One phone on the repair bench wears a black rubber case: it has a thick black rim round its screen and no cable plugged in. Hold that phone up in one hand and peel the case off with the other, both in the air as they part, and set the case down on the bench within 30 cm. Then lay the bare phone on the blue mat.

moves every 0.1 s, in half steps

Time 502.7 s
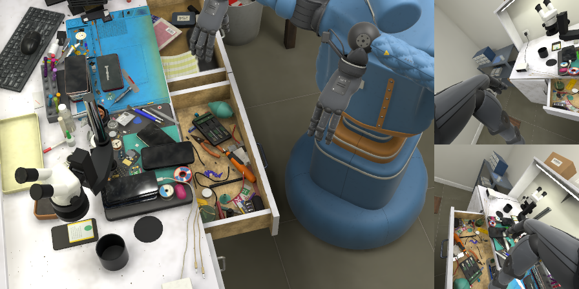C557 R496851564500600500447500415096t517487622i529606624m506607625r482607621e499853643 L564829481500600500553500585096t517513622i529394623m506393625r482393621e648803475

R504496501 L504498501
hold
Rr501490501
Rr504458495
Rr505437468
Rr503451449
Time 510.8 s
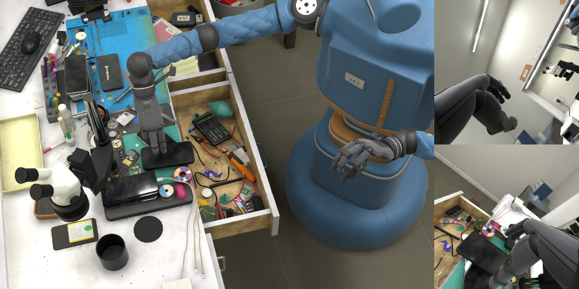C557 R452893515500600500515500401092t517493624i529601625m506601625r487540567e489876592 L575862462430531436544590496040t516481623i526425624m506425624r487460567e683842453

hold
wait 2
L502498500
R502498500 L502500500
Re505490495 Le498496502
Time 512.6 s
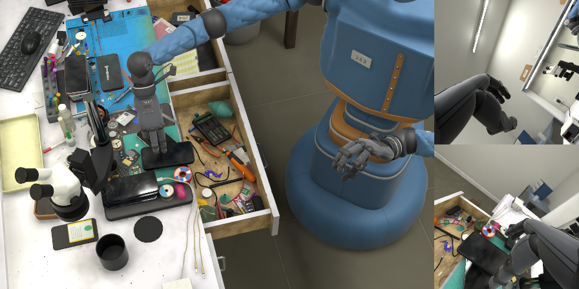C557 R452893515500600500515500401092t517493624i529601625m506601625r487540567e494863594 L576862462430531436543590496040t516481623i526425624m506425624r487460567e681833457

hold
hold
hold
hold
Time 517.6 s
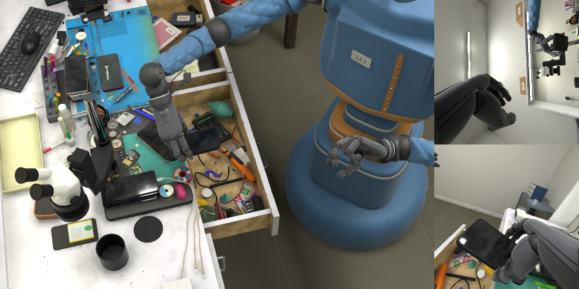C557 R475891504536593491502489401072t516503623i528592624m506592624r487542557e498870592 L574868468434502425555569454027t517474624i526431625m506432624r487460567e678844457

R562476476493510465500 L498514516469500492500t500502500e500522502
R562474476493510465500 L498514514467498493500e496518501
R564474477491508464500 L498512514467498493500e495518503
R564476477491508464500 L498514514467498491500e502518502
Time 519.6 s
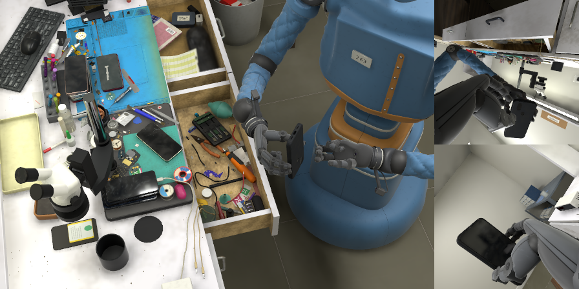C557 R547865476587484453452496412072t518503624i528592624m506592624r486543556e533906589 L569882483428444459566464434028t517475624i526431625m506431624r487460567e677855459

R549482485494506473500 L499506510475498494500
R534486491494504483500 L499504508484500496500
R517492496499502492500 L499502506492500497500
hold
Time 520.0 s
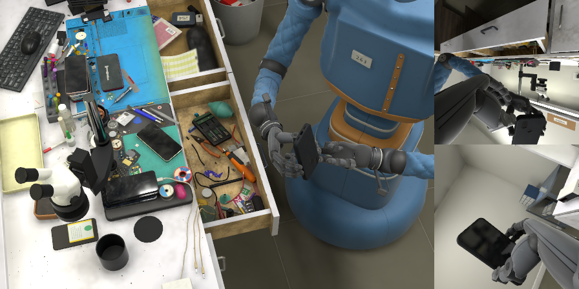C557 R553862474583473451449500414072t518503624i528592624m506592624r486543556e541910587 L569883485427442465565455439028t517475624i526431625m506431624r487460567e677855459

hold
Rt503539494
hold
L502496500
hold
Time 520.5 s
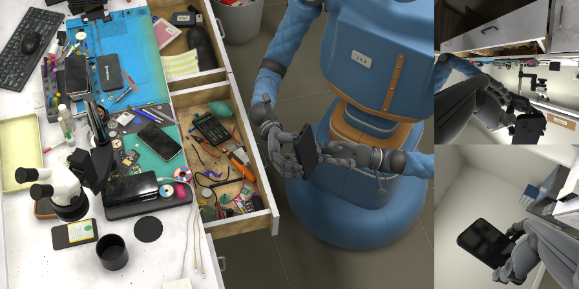C557 R553863474583474451450500414072t517503623i528592624m506592624r486543556e541910587 L569883484427442465565455439028t517475624i526431625m506431624r487460567e677855459

R500498502
hold
hold
hold
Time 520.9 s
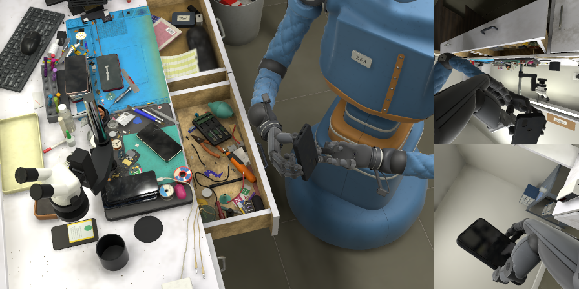C557 R552863474583474451450500414072t517503623i528592624m506592624r486543556e541910587 L569883484427442465565455439028t517475624i526431625m506431624r487460567e677855459

L489486494
L478472485
L469462477
L465456473502500498500e483466494
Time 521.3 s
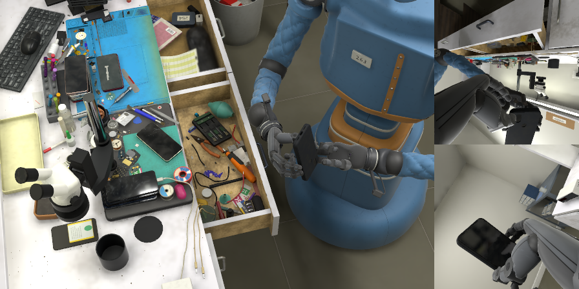C557 R553863474583474451450500414072t517503623i528592624m506592624r486543556e541910587 L563877480427442465565455439028t517475624i526431625m506431624r487460567e675852458

L473462476e484470496
L482474485
L493486495
hold
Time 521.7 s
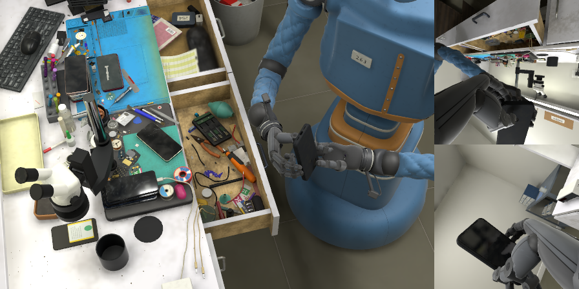C557 R553863474583474451450500414072t517503623i528592624m506592624r486543556e541910587 L560873477426443464565455438028t517475624i526431625m506431624r487460567e673847458

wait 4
L500498502
hold
L501498504
hold
hold
Lt500497500i500503500m500502500
Lt500495500i500505500m500505500
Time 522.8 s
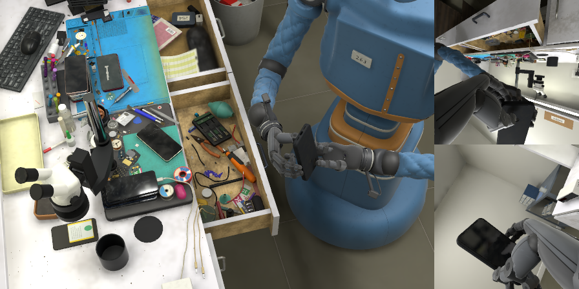C557 R553863474583474451450500414072t517503623i528592624m506592624r486543556e541910587 L560873477426443464565455438027t517475624i525431625m506432624r487460567e673847458

Li500505500
Lt500496500i500505500m500505500
Lt500496500i500505500m500505500
Lt500496500i499505500m500505500
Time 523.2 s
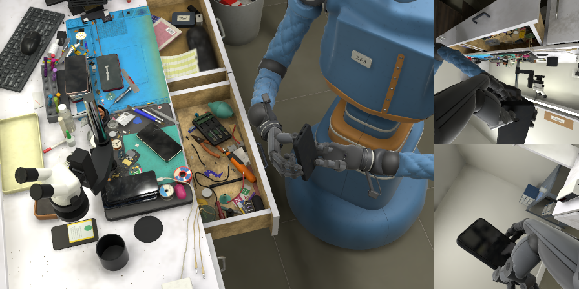C557 R553863474583474451450500414072t517503623i528592624m506592624r486543556e541910587 L560873477426443464565455438014t517469624i525438625m506438624r487460567e673847458

Lt500496500i499506500m500505500
Lt500496500i499506500m500505500
Lt500501500i499506500m500505500
Lt500496499i500503499m500501499
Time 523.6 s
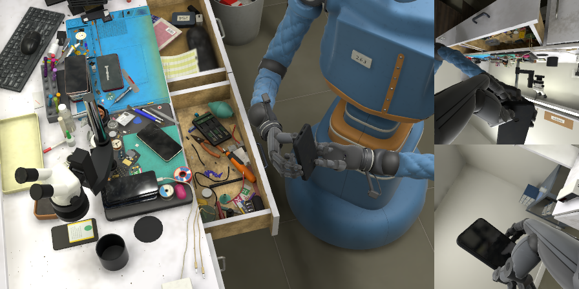C557 R552863474583474451450500414072t517503623i528592624m506592624r486543556e541910587 L560873477426443464565455438008t517468624i524444626m506443625r487460567e673847458

Lt501486496i500505497m500504497r500500498
Rt505539494 Lt502478492i499508496m500507496r500500497
Lt503477491i499511495m500509495r500500497
Lm500510496r500500497
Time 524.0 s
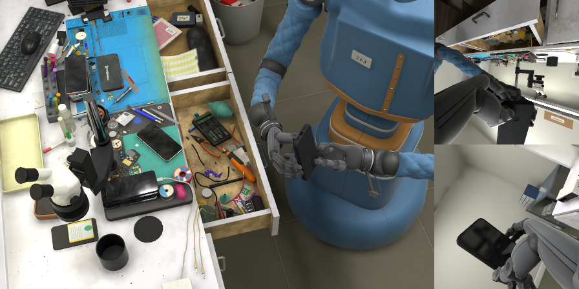C557 R552863474583474451450500414072t517503623i528592624m506592624r486543556e541910587 L560873477426443464565455438005t517465623i524444625m506443624r487460564e673847458

Lm500510495r500500497
Lr500500497
Lr500500497
hold
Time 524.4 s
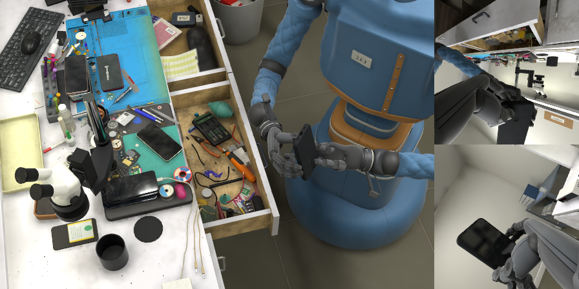C557 R552863474583474451450500414072t517503623i528592624m506592624r486543556e541910587 L560873477426443464565455438004t517465623i524444625m506444624r487459560e673847458

R506494499 Lt503479492r500499497
R511492495
R515492496
R515492494498500500500 Li499512496r500499499
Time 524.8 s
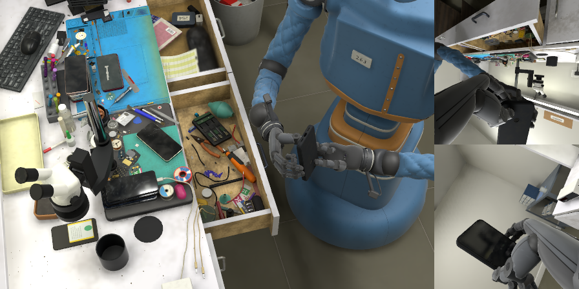C557 R554862473583474451450500414072t517503623i528592624m506592624r486543556e541910587 L560873477427443464565455438005t517465623i524444625m506444624r487459557e673847458

R515492494 L499498504
R515492494e491494493
R517490494e482492496 Li499510496m500507497
R517492494e487494494
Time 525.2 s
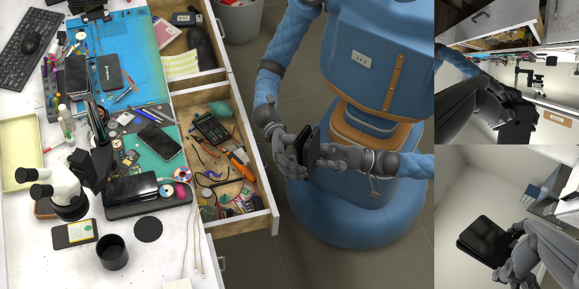C557 R555862472583474451449500414072t517503623i528592624m506592624r486543556e539909586 L560873476427442464565456439005t517467624i524445625m506446623r486458557e674847458

hold
hold
R512492500t505539494m499484500
hold
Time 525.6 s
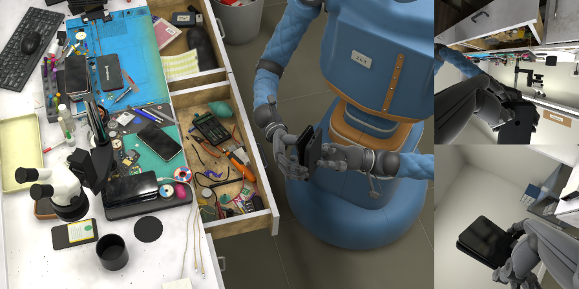C557 R556862472583474451449500414072t517503623i528592624m506592624r486543556e538909586 L561873476427442463566456439005t518467624i524445625m506446624r486458557e674848458

hold
L502498502500500500500
hold
hold
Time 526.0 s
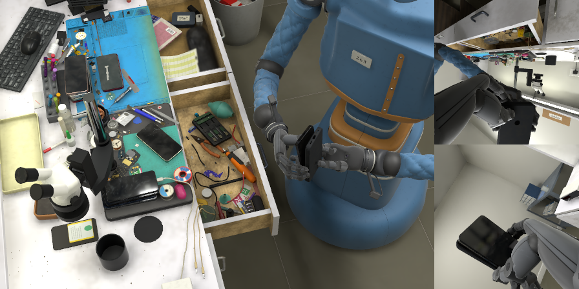C557 R556862472583474451449500414072t517503623i528592624m506592624r486543556e538909586 L561873476428442463566457439005t517467624i524445625m506446624r486458557e674848458

hold
R506496501 Lt501480493i499508497m500505498
R504496503 Lt500491498i500503499m500502499
R499498504 Lt500501500i500499500m500499500
R497498506 Lt500501500
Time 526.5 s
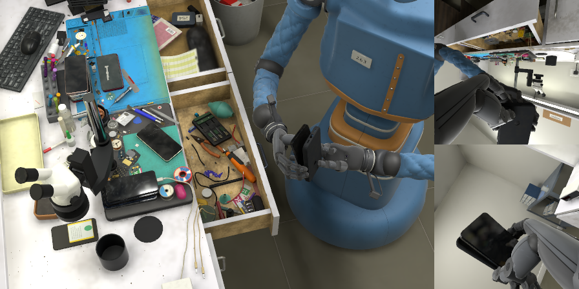C557 R556862472583474452450499414072t517503623i528592624m506592625r486543556e538909586 L561873476427442463566456439008t517469624i524445625m506444624r486458557e674848458

R495498507 Lt500501500i500498500m500498500
R495498507 Lt501501499i500497500m500499499
R495500507 Lt501502499i501494500m500497499
R493500507 Lt501508499i501488500m500490499r500501505
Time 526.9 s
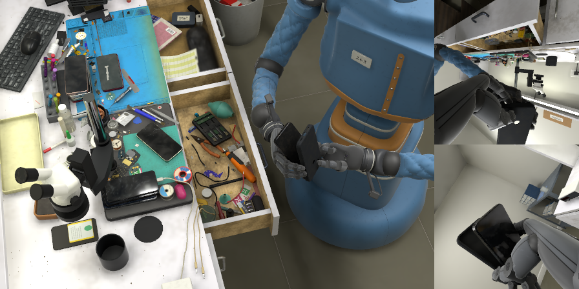C557 R554862473583473451450499414072t517504623i528592624m506592625r486543556e538909587 L561873477427442463566456439016t517472623i525440624m506439624r487458557e674848458

R493500507t504538494m499482498 Lt501511499i501487500m500485499r500502506
R495500505 L501498504t500508500m500487500r500502507
L510516518498504498500t499501500m500495501r500501505
L522532533m500501501
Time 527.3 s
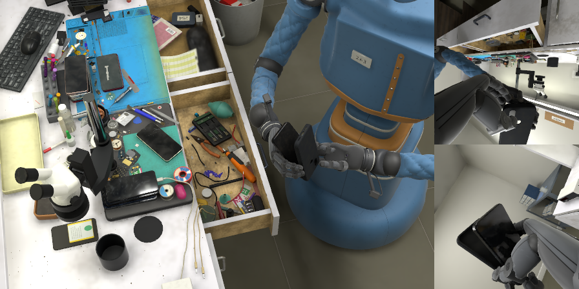C557 R553863474583473451449500414072t517503623i528592624m506592625r486543556e537909588 L562876479426443465564455438036t517480623i526429624m506426624r487460565e674848458

L528530542505500495500r500500502
L530518545513496492500m500502500e508514503
L524496542522490489500t500499500e502502500
L515476536526488486500
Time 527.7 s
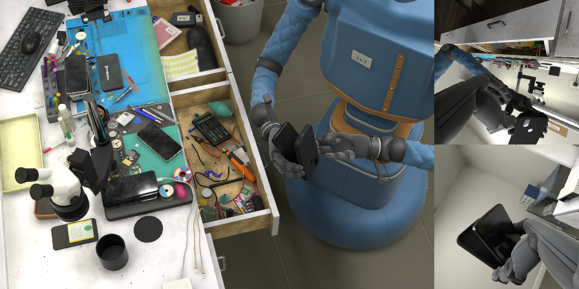C557 R553863474583473451449500414072t517503623i528592624m506592625r486543556e537909588 L567878488424453455564459436034t517479623i526429624m506428624r487460566e676852458

L511466536528488486500
L511468534526488486500
L508476527520490489500
L506482517513494494500
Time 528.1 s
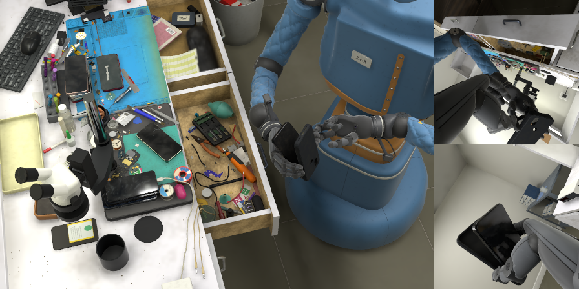C557 R553863474583473451450500414072t517503623i528592624m506592625r486543556e537909588 L569873493425469442566464434033t517478623i526429624m506428624r487460566e673849458

L503490508506496497500
hold
hold
hold
L495488503505496495500
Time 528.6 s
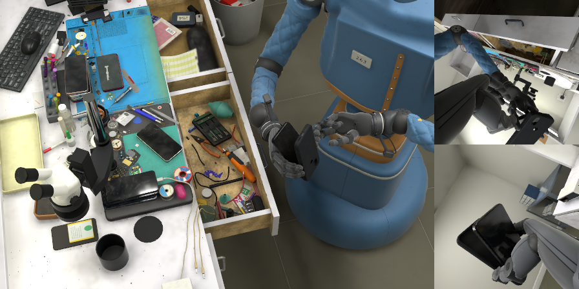C557 R553863474583473451449500414072t517503623i528592624m506592625r486543556e537909588 L569873494425471440566464434033t517478623i526429624m506428624r487460566e672848458

L489478505510492487500
L483468508511488481500e456444500
L479466509514486476500
L477462509516484474500
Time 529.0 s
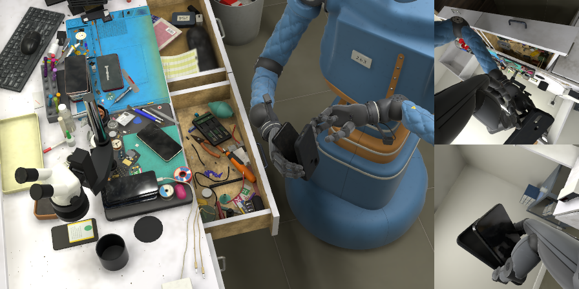C557 R553863474583473451449500414072t517503623i528592624m506592625r486543556e537909588 L565868494428486432567461437033t517478623i526429624m506428624r487460566e663837458

L479462509516484474500
L479464507516484474500
L479464507516484474500
L479464507516482474500
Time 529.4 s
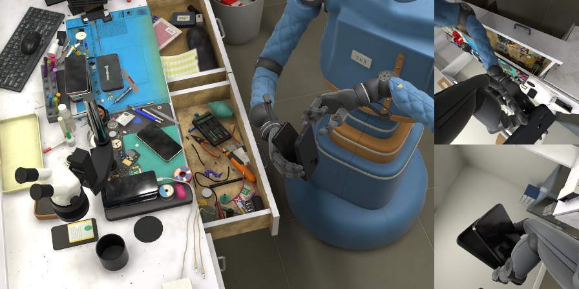C557 R553863474583473451449500414072t517503623i528592624m506592625r486543556e537909588 L561861495436509424566455440033t517478623i526429624m506428624r487460566e653822462

L479464507516482472500
L477464507516484472500
L477462507516484474500e471446532
L479464505516484474500e473452533
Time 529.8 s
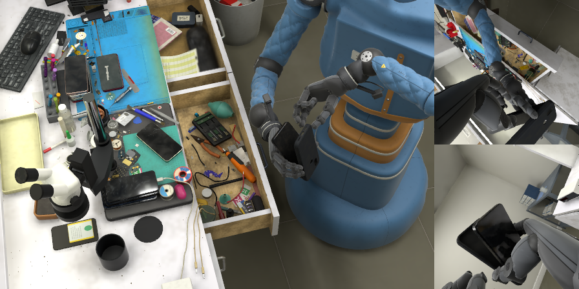C557 R553863474583473451449500414072t517503623i528592624m506592625r486543556e537909588 L556854496450530418564449442033t517478623i526429624m506428624r487460566e645808469

L479464505516484474500e471462532
L477464505515484476500e467470534
L477464505515484476500
L477464505516484474500
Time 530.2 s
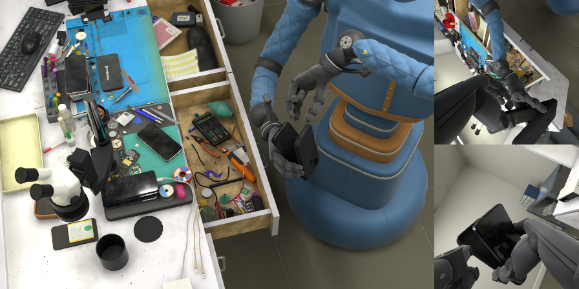C557 R553863474583473451449500414072t517503623i528592624m506592625r486543556e537909588 L551847497468548418560444444033t517478623i526429624m506428624r487460566e638800476

L475468503514484474500
L467490493511488479500
L462512481510492487500
Rt503538494 L474520470505494495500
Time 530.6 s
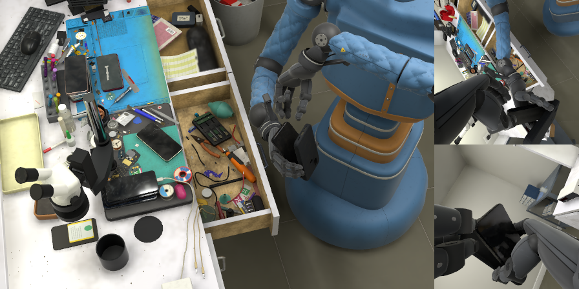C557 R553863474583473451449500414072t517503623i528592624m506592625r486543556e537909588 L544846495485560421556440443033t517478623i526429624m506428624r487460566e629801482

L492518469500498498500
L500518470
L500518470
L499512478
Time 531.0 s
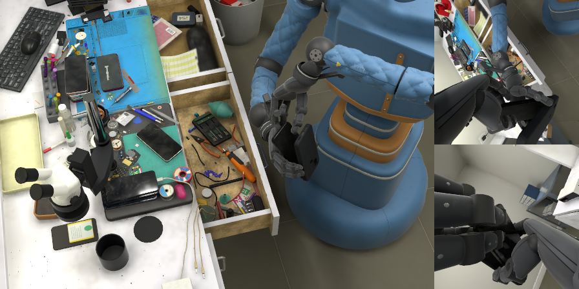C557 R553863474583473451449500414072t516503623i528592624m506592625r486543556e537909588 L542850488486560421556439444033t517478623i526429624m506428624r487460566e629805480

L500506486
L503502494
hold
hold
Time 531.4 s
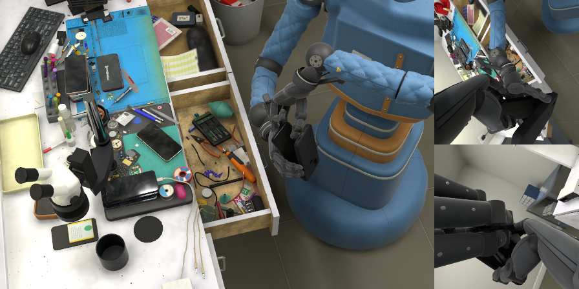C557 R553863474583473451449500414072t516503623i528592624m506592625r486543556e537909588 L542851486486560421556439444033t517478623i526429624m506428624r487460566e629806479

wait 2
L504496501
hold
L504498501
L504498501
hold
Lt500499500i500502500m500502500
Lt500496500i500504500m500505500
Li500504500
Li500504500m500505500
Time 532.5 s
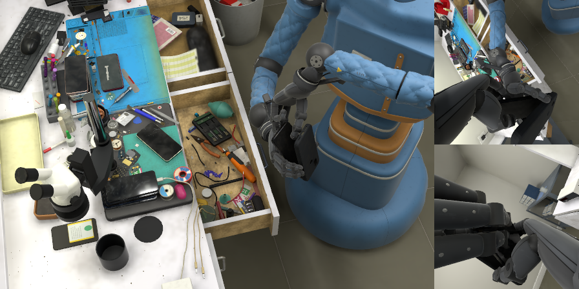C557 R553863474583473451449500414072t516503623i528592624m506592625r486543556e537909588 L542852486486560421556439444027t517475623i525432624m506433624r487460566e630806479

Lt500497500i500504500m500505500
Rt505538494m499483498 Li500504500m500505500
Lt500497500i500504500m500505500
Lt500497500i500504500m500505500
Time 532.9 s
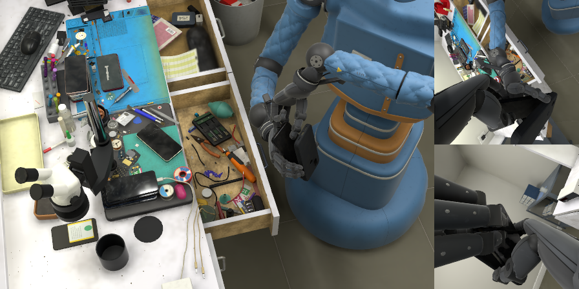C557 R553863474583473451449500414072t517503623i528592624m506592625r486543556e537909588 L542852486486560421556439444018t517472623i525437625m506439624r487460566e630806479

Lt500497500i500505500m500505500
Lt500497500i500505500m500505500
Lt500496500i500505500m500499500
Li500505500
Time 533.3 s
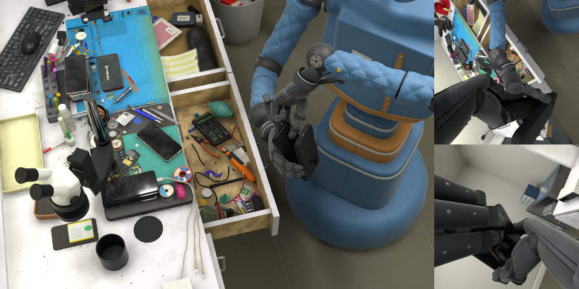C557 R553863474583473451450500414072t517503623i528592624m506592625r486543556e537909588 L542852486486560421556439444010t517469623i524442625m506442625r487460566e629806479

Lt500496501
Lt500496501i500500499
Lt500494498i500505498m500504498
Lt502482493i499512496m500510496r500499498
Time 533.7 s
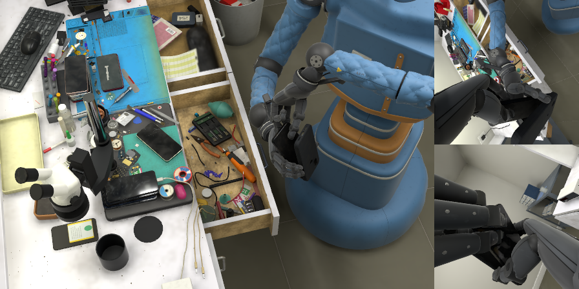C557 R553863474583473451450500414072t517503623i528592624m506592625r486543556e537909588 L542852486486560421556439444007t517465624i524443625m506441624r487460566e629806479

Lt504472487i498519493m500515493r500500497
Lt504469485i498519491m500514493r500500497
Lt505468485i498520491m500515493r500500497
Lr500500497
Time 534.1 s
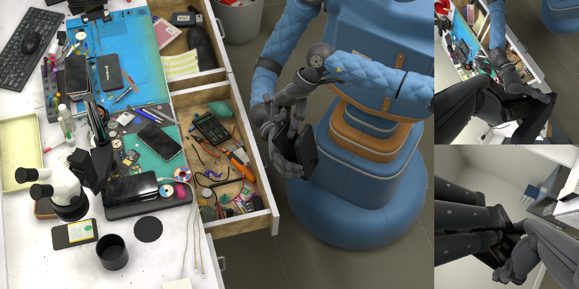C557 R553863474583473451449500414072t517503623i528592624m506592625r486543556e537909588 L542852486486560421556439444003t516464623i524445625m506444624r487460563e629806479

Lr500500497
Lt505468484r500500497
hold
R504498501 Lr500499498
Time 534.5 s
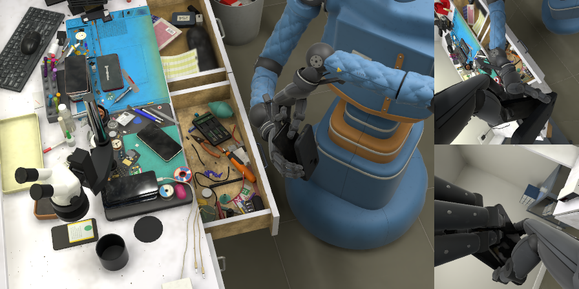C557 R553863474583473451450500414072t517503623i528592624m506592625r486543556e537909588 L542852486486560421556439444003t517464623i524445625m506444624r487460559e629806479

R508508497 L500494502
R517520492 L497490504
R526530489 L497488506r500499498
R530534486 L497486508
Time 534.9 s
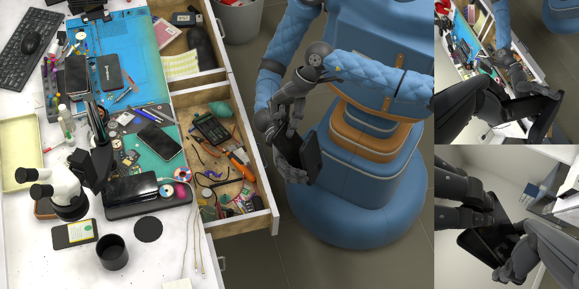C557 R557868472583473452450500414072t517503623i528592624m506592625r486543556e541910588 L541850486486560421556439444003t517464623i524445625m506444624r487458557e629806480

R531538484e517506492 L495486507
R531540484e507504495 L493484507
R531540484e507502493 L493484507
R531536484e511502491 L495484507
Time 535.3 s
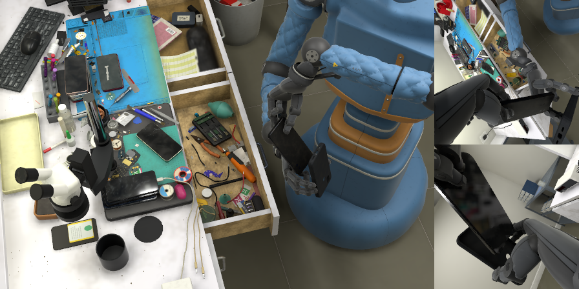C557 R563877468583473451450500414072t517503623i528592624m506592625r486543556e544911587 L539848487486560421556440444003t517464623i524445625m506444624r487458556e627805482

R524528489e513502492 L497488506
R515518494e515504492 L499492504
R508508497
hold
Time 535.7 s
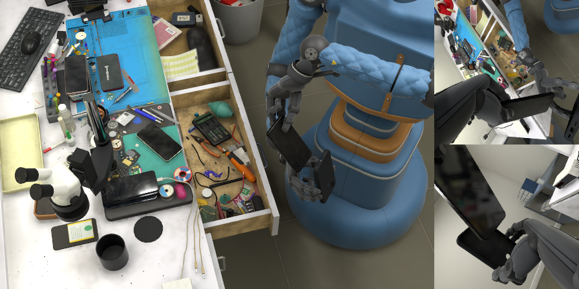C557 R566881466583473451449500414072t517503623i528592624m506592625r486543556e547912586 L538847488486560421556440444003t517464623i524445625m506444624r487458556e626805483

hold
hold
R477494489507504505500e459482492 L511486495505500509500e520494487
R453492475513506508500e423466485 L521474491510498518500
R430492464519508511500e410452477 L529464484515498524500
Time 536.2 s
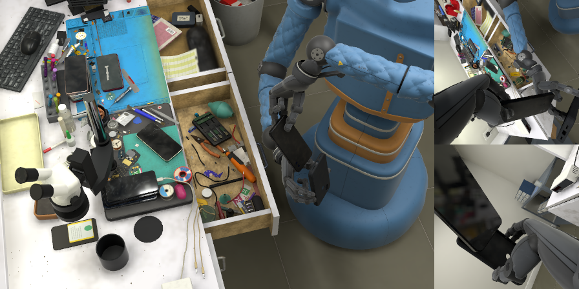C557 R560881464583478448447502415072t517503623i528592624m506592625r486543556e538908584 L540844487482562423560446442003t517464623i524445625m506445624r487458556e631803480

R417494458523510511500e413442472 L533460480518498527500
R409488457524514514500e426440469 L535454481520498529500
R414486464526514514500 L535454483520498531500
R426478484528516514500 L535456481520498531500
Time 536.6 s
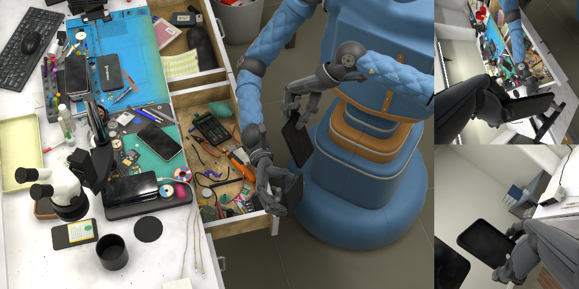C557 R541880454579496439440512421072t517503623i528592624m506592625r486543556e522896578 L546836483468567433571470437003t517464623i524445625m506445624r487458556e646805470

R437472501528518516500 L535460479520498529500
R442468512528520516500 L532472474520498529500
R443468516528520514500 L529482468520496531500
R445466517528520514500 L528494461520496531500
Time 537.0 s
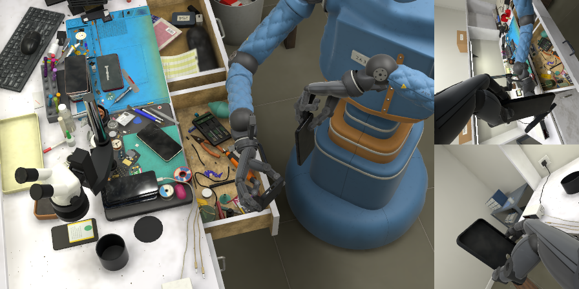C557 R527875455569519430427520434072t517503623i528592624m506592625r486543556e516891578 L553830477454567442576497436003t517464623i524445625m506444624r487458556e662812462

R447466517528520516500 L528502459518498529500
R447466517526520516500 L528504459518498529500
R447466515526520516500 L526502459520498531500
R447466515528518516500 L526502459520498531500
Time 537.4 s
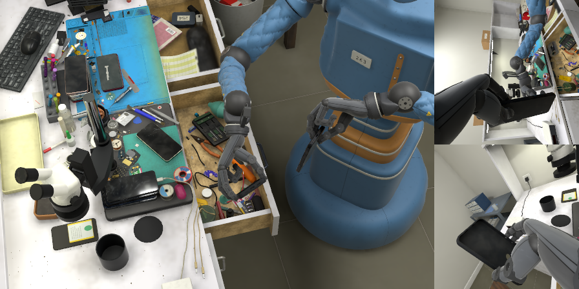C557 R514869458554542427416522451072t517503623i528592624m506592625r486543556e510882575 L558831468439563451575524438003t517464623i524445625m506444624r487458556e676825458

R447468515528518516500 L528504459520498531500e557552496
R447468515528518516500 L526506461520498531500
R447468515528520514500 L526506461520498531500
R447468515528520514500 L526504461520498531500
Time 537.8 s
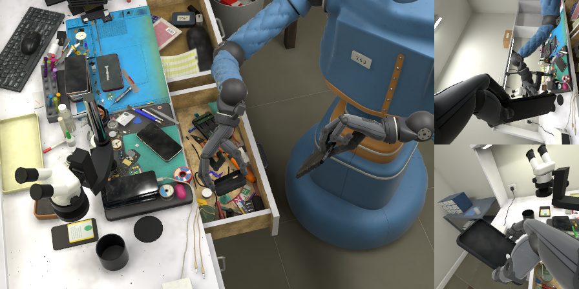C557 R501864461537562431407521469072t517503623i528592624m506592625r486543556e506870569 L563832459426554459567550445003t517464623i524445625m506444624r486458556e688837458

R448468513528518516500 L526504461518496531500
R448468513528518516500 L526504461518496531500
R448468513528520516500e496436469 L524506461520498529500
R448468513526520516500e498430471 L524506461520498531500
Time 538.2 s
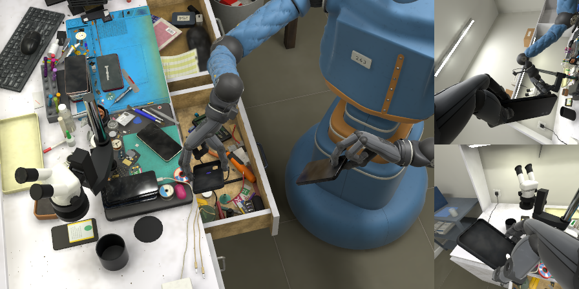C557 R488858463519580443402514487072t517503623i528592624m506592625r486543556e504857562 L568833450416541464554572456003t516464623i524445625m506444624r487458556e697845460

R446468513526518516500e504434470 L523504463520498531500e521508507
R446470513528518516500e511438463 L523504465520498531500e513518506
R450472511526518514500t503538495i498477500m499483498 L523506465518498529500e507522505
R462476509521514511500 L518504472515498524500e503520505
